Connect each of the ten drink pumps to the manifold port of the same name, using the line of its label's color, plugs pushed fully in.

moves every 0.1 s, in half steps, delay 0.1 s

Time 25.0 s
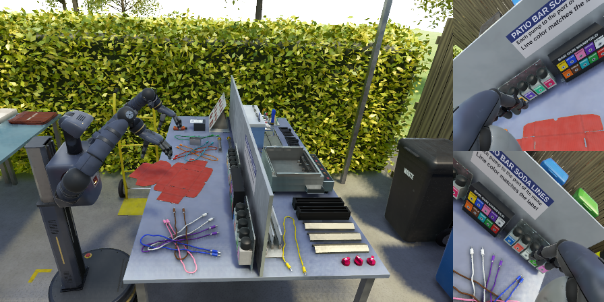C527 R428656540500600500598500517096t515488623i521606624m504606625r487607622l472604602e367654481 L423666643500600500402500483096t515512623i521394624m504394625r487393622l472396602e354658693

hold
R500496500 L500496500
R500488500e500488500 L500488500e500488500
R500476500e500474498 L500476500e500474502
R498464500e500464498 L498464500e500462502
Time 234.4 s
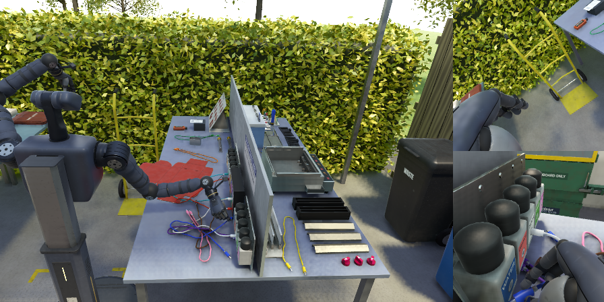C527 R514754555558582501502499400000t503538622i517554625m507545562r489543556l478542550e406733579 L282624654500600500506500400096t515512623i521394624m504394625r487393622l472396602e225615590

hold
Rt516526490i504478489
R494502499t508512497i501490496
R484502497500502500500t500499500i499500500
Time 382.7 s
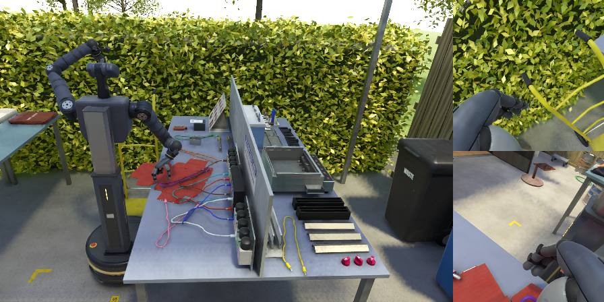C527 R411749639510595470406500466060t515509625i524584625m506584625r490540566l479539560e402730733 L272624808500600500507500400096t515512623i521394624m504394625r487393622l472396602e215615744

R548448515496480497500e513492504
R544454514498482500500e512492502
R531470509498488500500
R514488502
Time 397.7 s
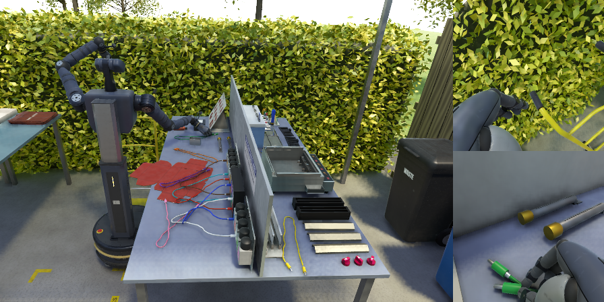C527 R472767858547579541569497427000t516543622i516558625m507544570r490540562l479540556e394721788 L269624844500600500507500400096t515512623i521394624m504394625r487393622l472396602e212615781

Rt498489502i499504500m500500504l500499504
R502508502t497487502i495507500m500500504
Rt498486502i497507500r500500502l500500502
Rt499492501i497507501r500500502l500500501
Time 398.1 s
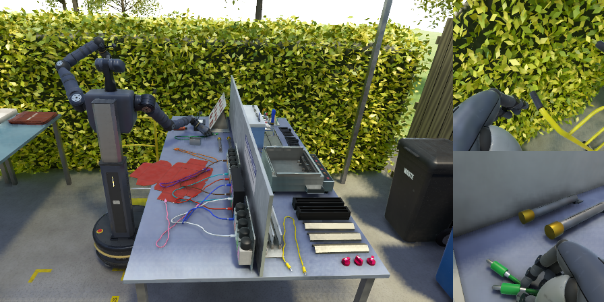C527 R472768859547578541569497427001t515535624i517559625m507544573r490540564l479539559e394721788 L270624844500600500507500400096t515512623i521394624m504394625r487393622l472396602e212615781

R498510498500500502500i496507501
Rt499497500i496507501
R500504498500496502500i497507501
R504496501500492502500i497508501
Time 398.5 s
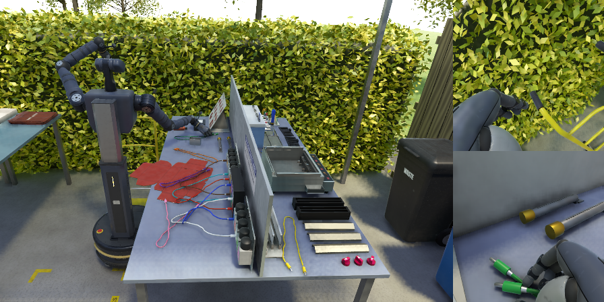C527 R471767859547578542569497428009t515528625i516561625m507544574r490540566l478539560e394721788 L269624845500600500507500400096t515512623i521394624m504394625r487393622l472396602e212615781

R510494504500488502500t500502500
R515494507500484502500
R511498506500488502500
R504498503500494500500i498500500
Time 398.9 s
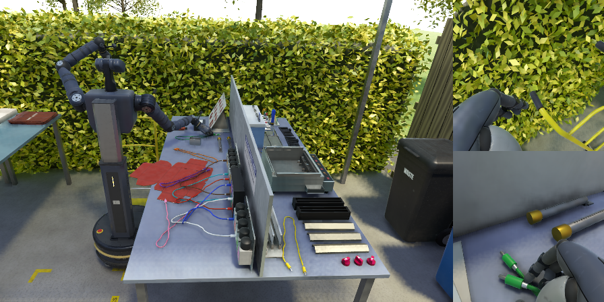C527 R473767860541579545575498434013t514528624i514568626m507544574r490540566l478539560e394723785 L270624845500600500507500400096t515512623i521394624m504394625r487393622l472396602e212615781

R500500500i498499500
Ri499498500
Ri499497500
Ri499496500
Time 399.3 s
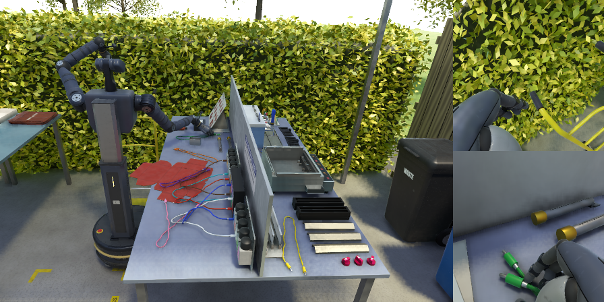C527 R473767861540579546577498436012t515529624i514568626m507544574r490540566l478539560e395723785 L270624845500600500507500400096t515512623i521394624m504394625r487393622l472396602e212615781

hold
Ri499496499
R502502500500502500500
R508506503500506500500
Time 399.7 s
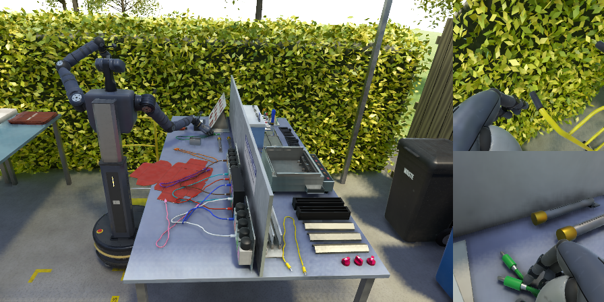C527 R473767860540579546577498436010t515529624i515565626m507544574r490540566l478539560e395723785 L270624845500600500507500400096t515512623i521394624m504394625r487393622l472396602e212615781

R513510506500508500500
R515512509500508500500
R513514508500506500500
R513518506500506502500i498503500
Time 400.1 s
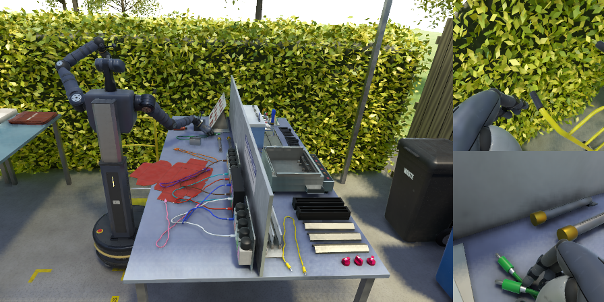C527 R476767861543579544573498432008t515529624i516560625m507544574r490540566l478539560e397718789 L269624844500600500507500400096t515512623i521394624m504394625r487393622l472396602e212615781

R513520506500506502500t500501500i498504501
Ri498506501
Ri497507502
Ri497509502
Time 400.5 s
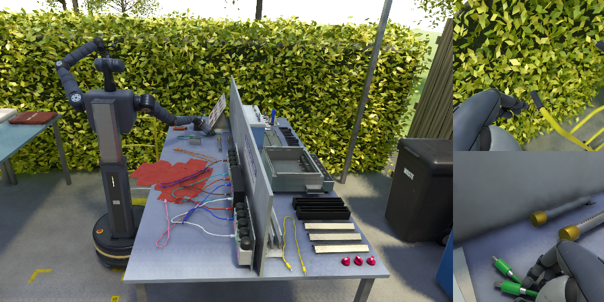C527 R478768863545578543571498429006t516530624i516558624m507544574r490540566l478539560e399713793 L269624844500600500507500400096t515512623i521394624m504394625r487393622l472396602e212615781

Ri497509503
Rt499505500i499502502
Ri499501502
Rt500506500i500500502
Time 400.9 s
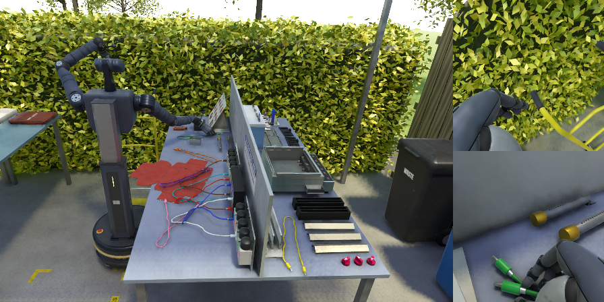C527 R478768863545578543571498429005t516531625i516558624m507544574r490540566l478539560e399713793 L269624844500600500507500400096t515512623i521394624m504394625r487393622l472396602e212615781

Rt500505500i500499501
Rt500505500i500499501
Rt500508498i500497499l501500499
Rt501516494i502488495m500500497r500500497l501500497
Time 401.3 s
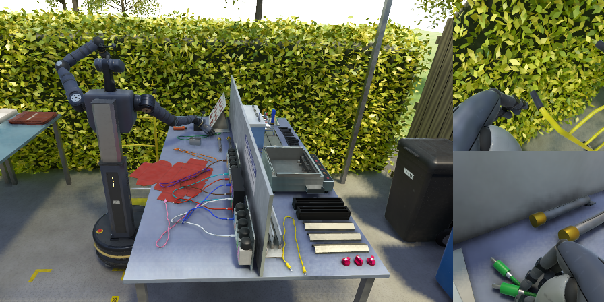C527 R478768862545578543570498429000t516535625i516555625m507544574r490540566l478539560e399713793 L269624844500600500507500400096t515512623i521394624m504394625r487393622l472396602e212615781

Rt502524490i504480491
Rm500500497r500500497
Rm500500497r500500497l501500497
Rm500500497
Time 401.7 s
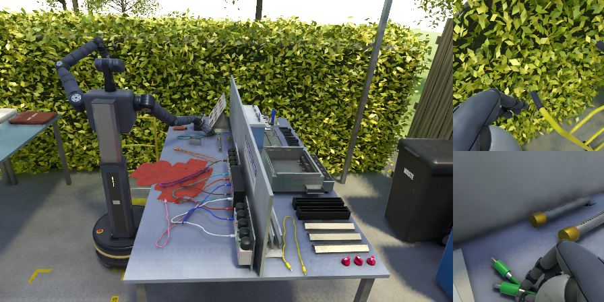C527 R478768862545578542570498429000t516538624i516554624m507544571r490540563l479539557e400713793 L269624844500600500507500400096t515512623i521394624m504394625r487393622l472396602e212615781

Rm500500497r500500497
Rm500500497r500501497l500500498
R496516499
R490508490m500500497r500501497l500501498
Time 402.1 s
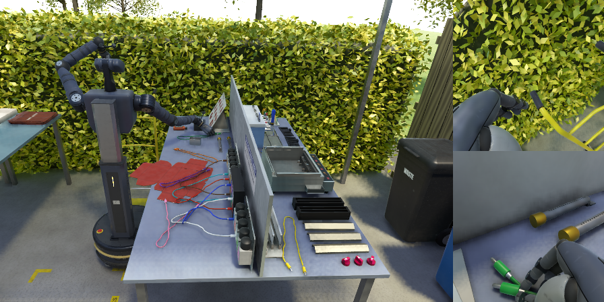C527 R478768862545578543571498429000t516538624i516554625m507544567r490540559l479539554e400713793 L269624844500600500507500400096t515512623i521394624m504394625r487393622l472396602e212615781

R485502479
R481496470500504502500m500500497r500501498l500501498
R479494468500506502500
R479494468500510502500
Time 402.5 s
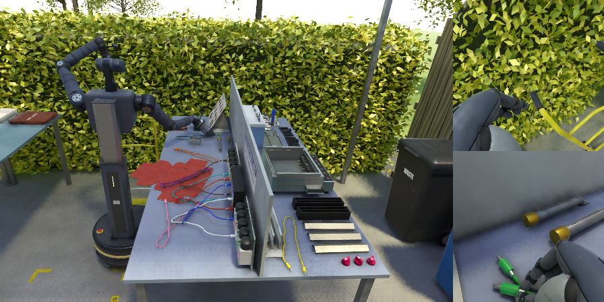C527 R475767858545579542570498428000t516537624i516554625m507544564r490541557l479540552e396720787 L270624845500600500507500400096t515512623i521394624m504394625r487393622l472396602e212615781

R480498466498514500500m500501499r499502499l500501499
R480500466498514500500
R479502468498512500500
R481506468500512500500
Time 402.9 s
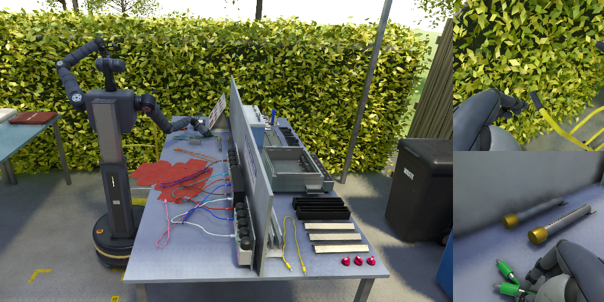C527 R471766851548579537563498423000t516537624i516554625m507545563r490543556l478541551e392725783 L270624845500600500507500400096t515512623i521394624m504394625r487393622l472396602e212615781

R484510475500510500500
R489516482
R494518489
hold
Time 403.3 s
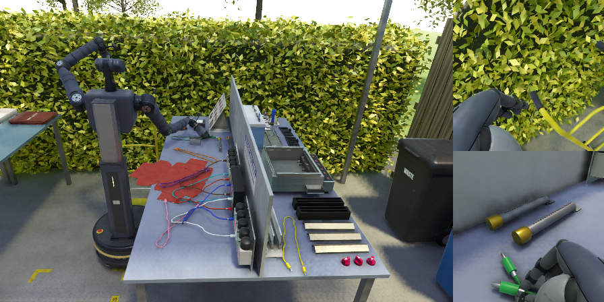C527 R468768845551579534558498419000t516537625i516554625m507545563r490543556l478541551e389728780 L270624844500600500507500400096t515512623i521394624m504394625r487393622l472396602e212615781

hold
hold
hold
hold
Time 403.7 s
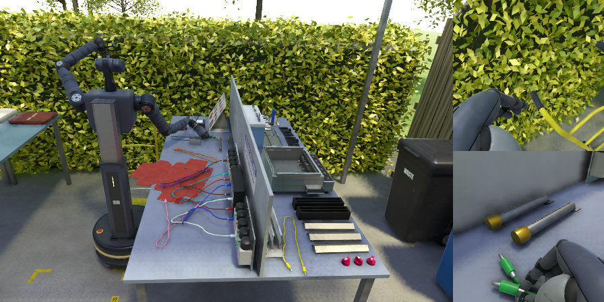C527 R468768845551579534558498419000t516537625i516554625m507545563r490543556l478541551e389729780 L269624844500600500507500400096t515512623i521394624m504394625r487393622l472396602e212615781

Rt501522491i503482492
Rt501515494i502488495m500500502r500499502l500499501
R498514498t499502498i499501499m500499504r500499504l501499503
Rt496493500i496509501m499499507r500498508l501498507
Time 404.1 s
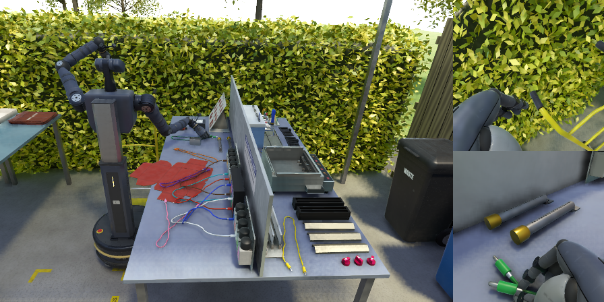C527 R468768845551579534558498419000t518537625i519554625m507545564r490542557l478541551e388729779 L269624844500600500507500400096t515512623i521394624m504394625r487393622l472396602e212615781

Rt498492500i498512501m499500506r500499505l501499505
Rt497491500i497513501
Rt496491500i497512501m500500502r500500502l500500502
Rt495491501i497509501m500500502
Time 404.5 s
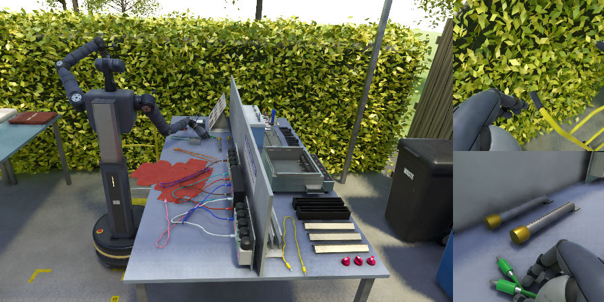C527 R468768844551579534558498419006t518532623i516562624m506545571r490541563l479539557e388729779 L269624844500600500507500400096t515512623i521394624m504394625r487393622l472396602e212615781

Ri498508501r500500502
Rt497501501i499502501m500499502r500499502l500500502
R500510500t498508499i501494499m500499500r500499500l501500500
R497500504t499515496i502486496m500500497r500500497l501500497
R497488506t500517495i503484495m500500497r500500497l501500497
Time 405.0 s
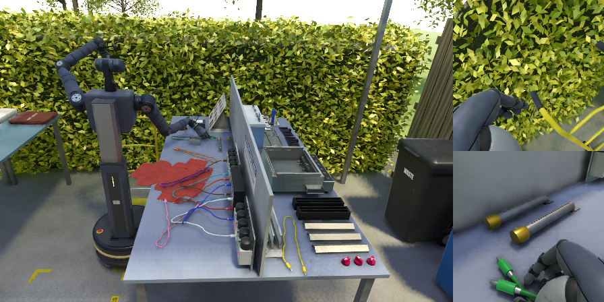C527 R468768844551579534558498419009t517530624i515565625m506544573r490540565l478539559e388729779 L269624844500600500507500400096t515512623i521394624m504394625r487393622l472396602e212615781

R499474508t498493502i499505502m500500502r500500502l500500502
R497470506t498488503i498509503m500499504r500500502l500500502
R496482501t498487503i498510503r500500502
R498494500t499495501i499503501r500500501l500500501
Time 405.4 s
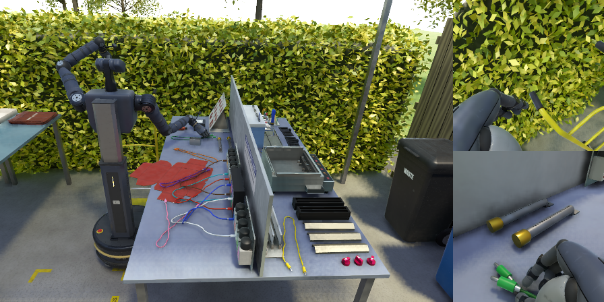C527 R467764846550580534558498419005t515533624i516562625m506544573r490540565l479539559e388729780 L270624845500600500507500400096t515512623i521394624m504394625r487393622l472396602e213615781

hold
Rt500502499
Ri500499499
hold
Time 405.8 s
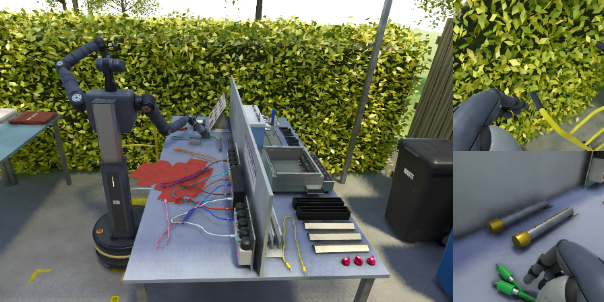C527 R467763846550580534558498419012t514528625i515566626m506543574r490540566l479539560e388729780 L270624845500600500507500400096t515512623i521394624m504394625r487393622l472396602e212615781

B504500500
B516500500
B529500500
B534500499
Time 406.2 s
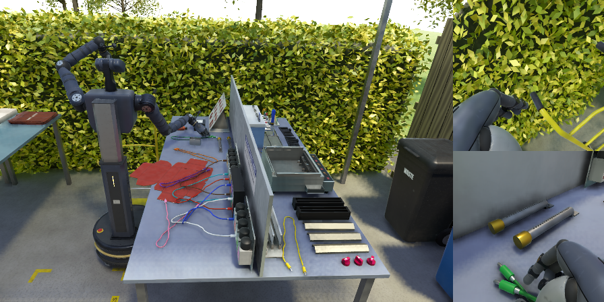C527 R467762847550579534558498419010t514529624i515564625m506543574r490540566l479539560e387729783 L270623846500600501507501400096t515512623i521394624m504394625r487393622l472396602e212615784

B528500499
B513500500
hold
hold
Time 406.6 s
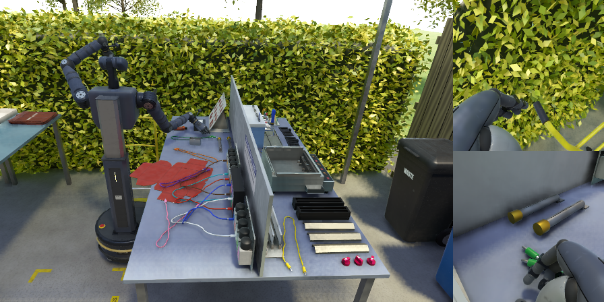C527 R466764862550580533558497419010t514529624i515564625m506543574r490540566l479539560e387729794 L269625863500600499507499400096t515512623i521394624m504394625r487393622l472396602e212615796

hold
hold
hold
hold
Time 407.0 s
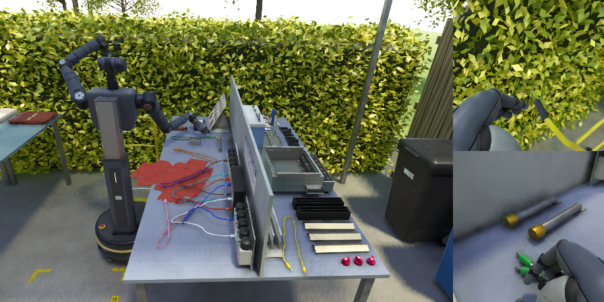C527 R466762857550579534558498419010t514529624i515564625m506543574r490540566l479539560e387729794 L269622855500600501506501400096t515512623i521394624m504394625r487393622l472396602e211615795

hold
hold
hold
R520498489
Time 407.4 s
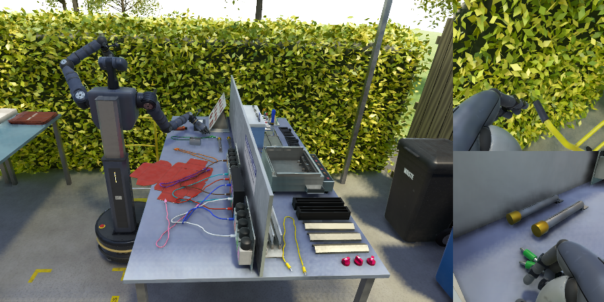C527 R466763860550580534558497419010t514529624i515564625m506543574r490540566l479539560e387728794 L269624859500600500507500400096t515512623i521394624m504394625r487393622l472396602e212615795

R539502488500502500500 L499504508
R549502484500504498500
R550500478500504498500
R545502477
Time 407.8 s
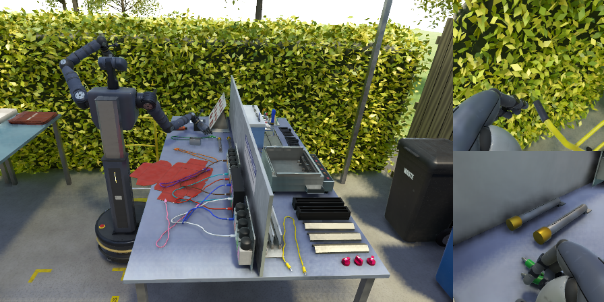C527 R473763857551579533557497418010t514529624i515564625m506543574r490540566l479539560e391728794 L269624859500600500507500400096t515512623i521394624m504394625r487393622l472396602e212615795

R536508482502502500500
R518518491
R502522498
R490516500
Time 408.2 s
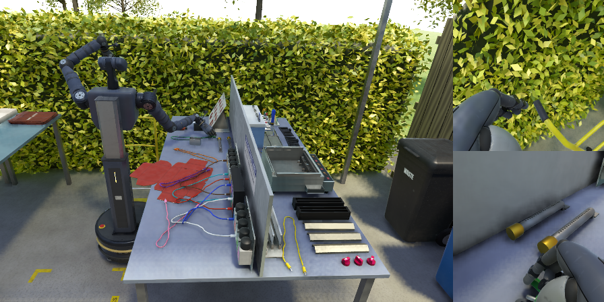C527 R481765853552579533556498417010t514529624i515564625m506543574r490540566l479539560e395726793 L269624858500600500507500400096t515512623i521394624m504394625r487393622l472396602e212615795

R482504499
R478498500
R479498506
R479500517
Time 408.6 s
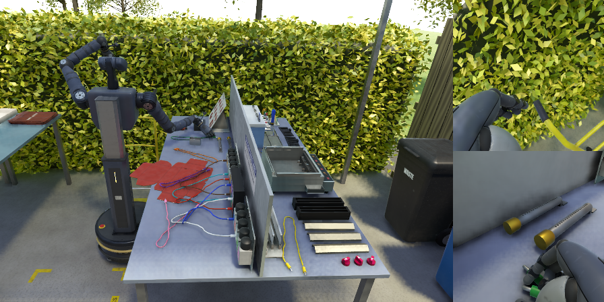C527 R478767853552579533556498417010t514529624i515564625m506543574r490540566l479539560e393728792 L269624858500600500507500400096t515512623i521394624m504394625r487393622l472396602e212615795

R482500523
R484494522
R485486516
R486478500500496500500
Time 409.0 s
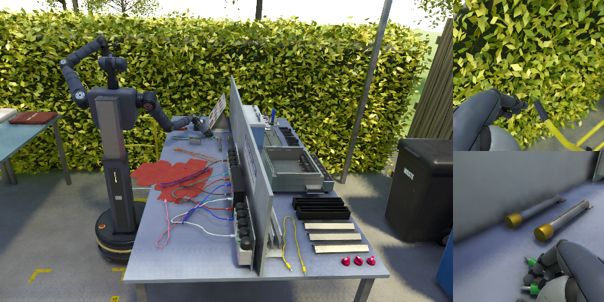C527 R474767857552579533556498417010t514529624i515564625m506543574r490540566l479539560e391727795 L269624859500600500507500400096t515512623i521394624m504394625r487393622l472396602e212615795

R487474483502492500500
R484478473504488503500
R482484473502486502500
R487494481502490500500
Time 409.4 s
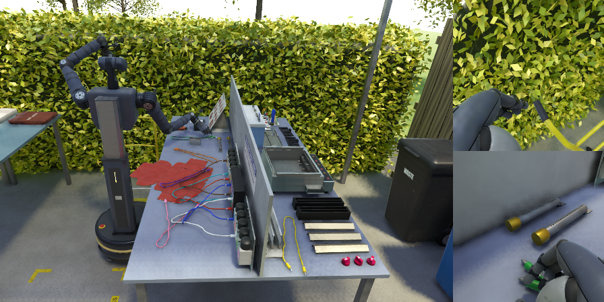C527 R471762856550579536559499419010t514529624i515564625m506543574r490540566l479539560e388731790 L269624859500600500507500400096t515512623i521394624m504394625r487393622l472396602e212615795

hold
hold
hold
R500498500
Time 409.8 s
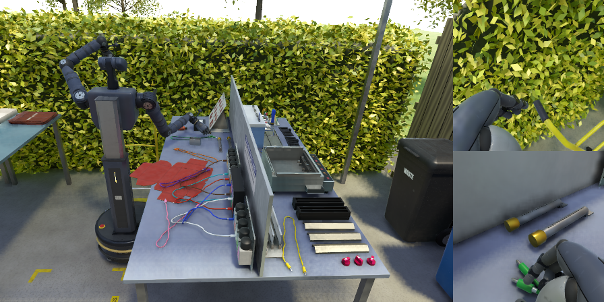C527 R468761853547578540564500423010t514529624i515564625m506543574r490540566l479539560e386733786 L269624858500600500507500400096t515512623i521394624m504394625r487393622l472396602e212615795

L500504498
Re504510501 L500510498e500510500
R500498500e504518503 L500518500e502520500
Re501524504 L500524502e502526500
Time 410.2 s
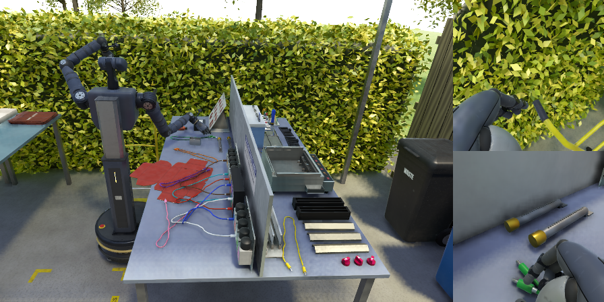C527 R468761853548578540564500423010t514529624i515564625m506543574r490540566l479539560e387734786 L269625858500600500507500400096t515512623i521394624m504394625r487393622l472396602e211616795

Re501528506 L500528500e500530500
Re503532507 L500534500e500534500
Re503534507 L500536500e500536500
Re505534509 L500536500e500538500
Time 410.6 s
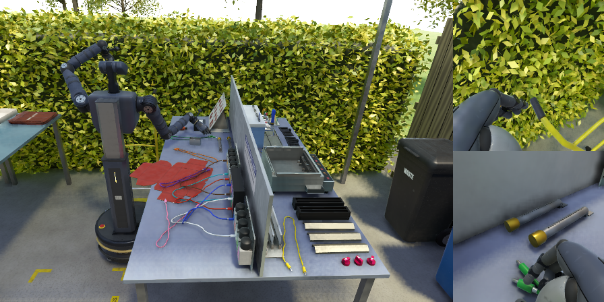C527 R468761853548579540564500423010t514529624i515564625m506543574r490540566l479539560e387740787 L269631859500600500507500400096t515512623i521394624m504394625r487393622l472396602e212623795

Re505534509 L500538500e500538500
Re505532509 L500538500e500538500
R500500500e505528509 L498534498e500534500
Re505524509 L498528498e500530500
